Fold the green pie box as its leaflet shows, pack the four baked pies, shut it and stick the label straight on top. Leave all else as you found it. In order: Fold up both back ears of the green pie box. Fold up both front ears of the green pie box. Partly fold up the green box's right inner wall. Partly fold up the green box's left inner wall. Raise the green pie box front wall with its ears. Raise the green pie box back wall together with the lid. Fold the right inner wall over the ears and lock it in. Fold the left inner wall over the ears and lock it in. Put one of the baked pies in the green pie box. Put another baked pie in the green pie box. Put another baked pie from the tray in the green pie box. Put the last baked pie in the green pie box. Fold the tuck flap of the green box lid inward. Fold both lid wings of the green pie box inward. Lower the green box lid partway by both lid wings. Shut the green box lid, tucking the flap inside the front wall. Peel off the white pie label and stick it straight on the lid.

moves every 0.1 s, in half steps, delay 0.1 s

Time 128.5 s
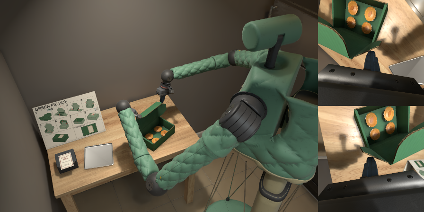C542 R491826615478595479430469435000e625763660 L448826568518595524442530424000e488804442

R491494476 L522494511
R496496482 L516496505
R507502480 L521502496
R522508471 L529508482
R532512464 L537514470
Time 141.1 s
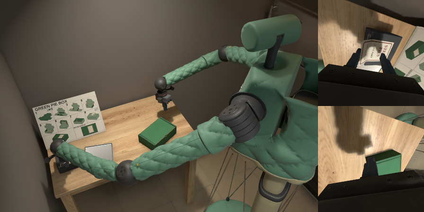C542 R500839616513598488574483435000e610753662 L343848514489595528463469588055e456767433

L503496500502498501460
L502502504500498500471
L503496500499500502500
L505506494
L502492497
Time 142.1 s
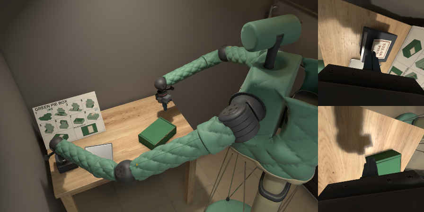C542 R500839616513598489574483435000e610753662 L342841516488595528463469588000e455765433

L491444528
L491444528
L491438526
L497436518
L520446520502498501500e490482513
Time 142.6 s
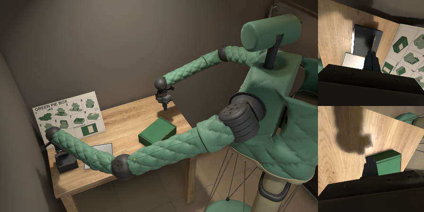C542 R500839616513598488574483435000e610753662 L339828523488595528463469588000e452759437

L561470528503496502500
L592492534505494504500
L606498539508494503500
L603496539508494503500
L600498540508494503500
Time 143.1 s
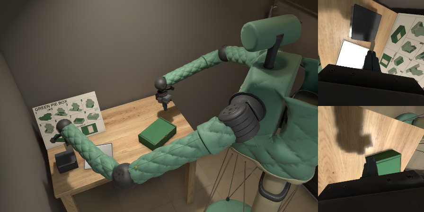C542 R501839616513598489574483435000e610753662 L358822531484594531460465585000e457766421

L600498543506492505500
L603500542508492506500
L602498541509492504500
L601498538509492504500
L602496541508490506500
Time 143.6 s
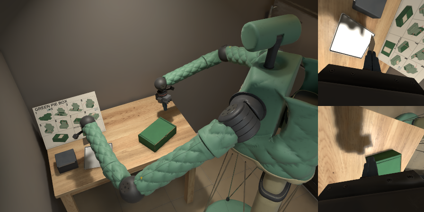C542 R500839616513598488574483435000e610753662 L384822542477590536456457579000e464774412

L602496541508490506500
L602498541508490506500
L598498539510490507500
L600496540511492506500
L603496539511492506500
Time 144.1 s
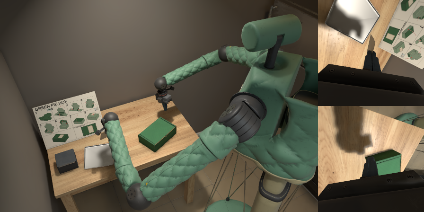C542 R500839616513598488574483435000e610753662 L411822552468586541452448571000e471784410

L600496540508490506500
L598496539508490506500
L604498541510490507500
L601498538510490507500
L598498539508490506500
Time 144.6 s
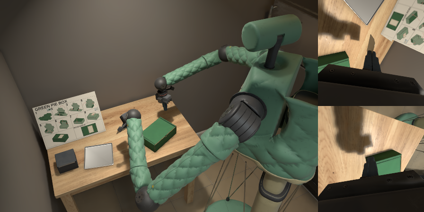C542 R501839616513598488574483435000e610753662 L437822562460580544449440562000e481795415

L601496538508490506500
L601496538508492506500
L601498538506492505500
L601498538506492505500
L601498538506494505500
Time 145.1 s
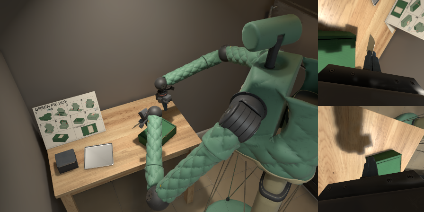C542 R501839616513598488574483435000e610753662 L463822573452575546447434553000e492807425

L598498536506494505500
L596500535506494505500
L578514526505496504500
L545532514
L519534504
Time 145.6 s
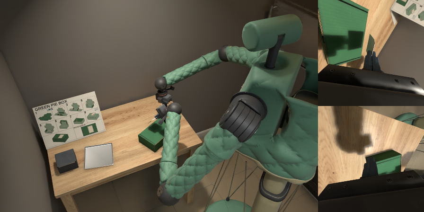C542 R501839616513598488574483435000e610753662 L486824581447571547448429547000e504815433

L506516499
hold
hold
hold
hold
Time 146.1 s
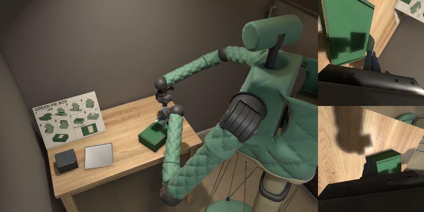C542 R500839616513598488574483435000e610753662 L488828582447571547448429547000e505816433

hold
L498498493
hold
hold
hold
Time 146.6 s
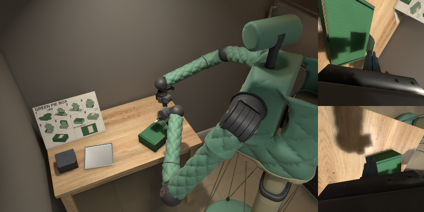C542 R501839616513598488574483435000e610753662 L487828581447571547448429547000e505816433

L501500498
L503510500500498500500
R498498493 L504520501
R476500465504500505500 L504520501501498498500
R454502435508500509500 L502516497
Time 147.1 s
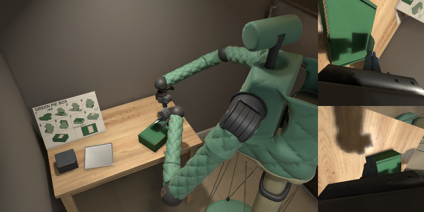C542 R499839614512599489574484434000e608754661 L488831582447571547447429547000e506817433

R442504421510500510500e427520468 L510518487503500502500
R439506422510500510500e426518465 L518524479505500506500
R439506422509500512500e427522460 L524530478505500506500
R446508425509500512500 L520530483505500506500
R460516440508500509500 L517532488505500506500
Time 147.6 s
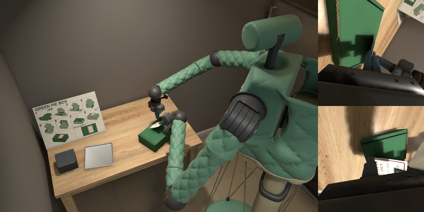C542 R483841594503600498575496434000e591759653 L492838578444567549450426544000e511819427

R476526459505500506500 L512530491505500506500
R490530477 L510534490505500506500
R501528488 L509530492505500506500
R505526496 L508518493
R505522496 L505504496502500501516
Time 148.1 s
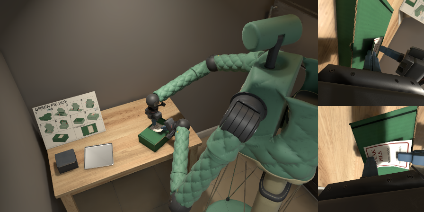C542 R480849588500600500575500434000e587764648 L494846576441562552453421541000e515820423

R502510497 L501494498
R502504497 L501490498
L504488495
R502502497 L509486492
R505494494 L519478482
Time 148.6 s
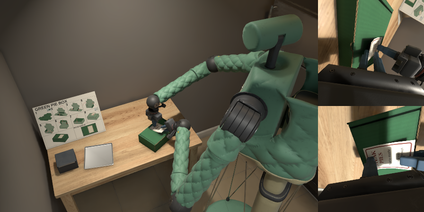C542 R480850588500600500575500434000e587765648 L495845576441562552453421541016e515820422

R511486488 L532466471
R532486471 L547446458
R551494456e513506502 L558430446
R542508464 L554426435
R520514483 L544428428502500501540
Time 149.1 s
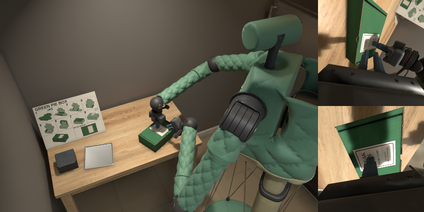C542 R487849582500600500575500434000e590766649 L506830564441562552453421541016e518820413

R505512494 L538430423500500500540
L532434424500500500540
R504492495 L519460452500500500525
R510484490 L507484480
R530486473
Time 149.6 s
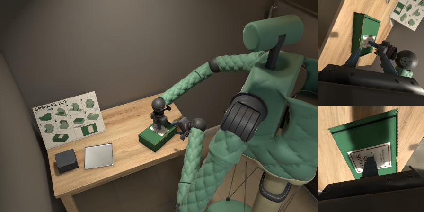C542 R489849580500600500575500434000e591766649 L512818550441562552453421541060e519818403

R548496459
R542510467
R523516482
hold
R501504498
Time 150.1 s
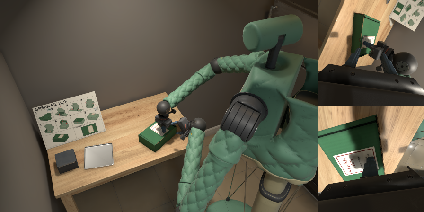C542 R496851574500600500575500434000e594769648 L513818550441562552453421541060e519818403

hold
hold
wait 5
R504462508
R512426521e505460526
R522418551
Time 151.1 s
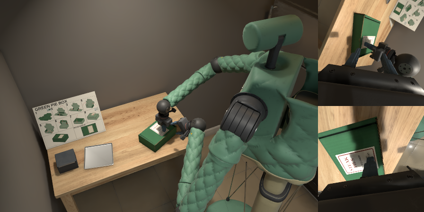C542 R497844576500600500575500434000e595765651 L512818550441562552453421541060e519818403

R532438574500500500540 L504498498
R541452588500500500540
R539456594500500500540
R540460593500500500540
R536464585500500500522
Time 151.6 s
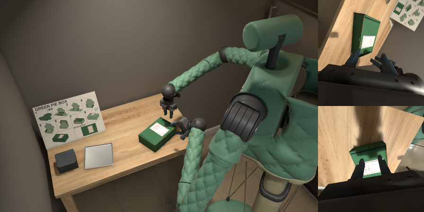C542 R507831599499600500575500434057e613753663 L513818550441562552453421541060e519818403

R523476552
R507488518501500498500
R500496497
hold
hold
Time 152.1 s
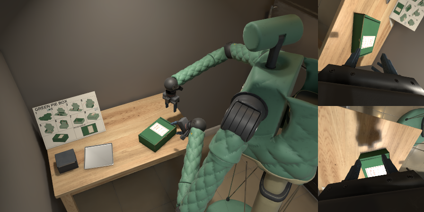C542 R509828605500600500575500434060e618750665 L512818550441562552453421541060e519818403

hold
hold
R499496494
hold
hold
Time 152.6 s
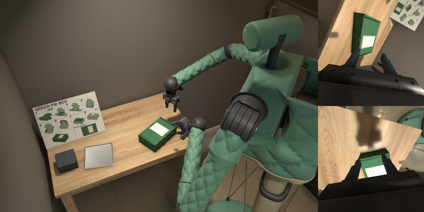C542 R509828605500600500575500434060e618750665 L513818550441562552453421541060e519818403

hold
hold
hold
hold
hold
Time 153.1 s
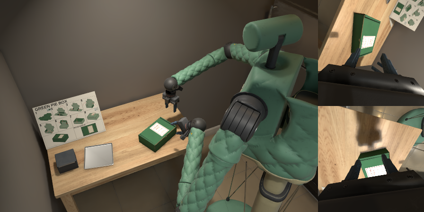C542 R509828605500600500575500434060e618750665 L513818550441562552453421541060e519818403

hold
hold
hold
hold
hold
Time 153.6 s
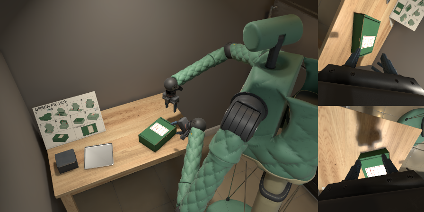C542 R509828605500600500575500434060e618750665 L513818550441562552453421541060e519818403

done
